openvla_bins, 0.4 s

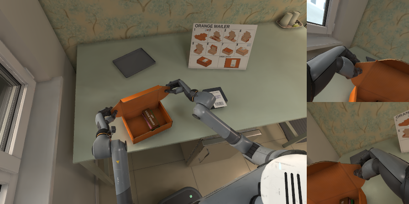R 74 -67 957, -90 20 39, -1 -89 45, 0, tips 16 40 124, 24 55 124, 6 54 125, -13 55 121. L -197 46 877, 45 -40 80, 81 55 -19, 0, tips 17 -39 123, 24 -54 124, 6 -53 125, -13 -53 122. Base. Camera 1938, 2 -55 -84

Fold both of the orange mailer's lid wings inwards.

126 138 122 121 155 174 0 128 128 128 128 128 128 128 128 128 128 128 128 138 134 126 127 106 83 0 128 128 128 128 128 128 128 128 128 128 128 128 128 128 128
